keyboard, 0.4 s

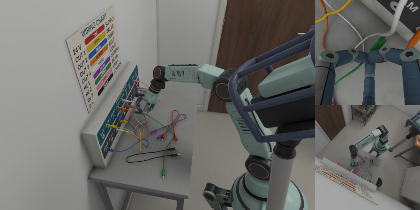R -98 751 830, -46 87 -17, -1 19 98, 0, tips 0 -6 134, 9 4 131, -3 7 135. Base. Camera 829, -1 64 77, 100 2 0

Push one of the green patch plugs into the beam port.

> a26 s2
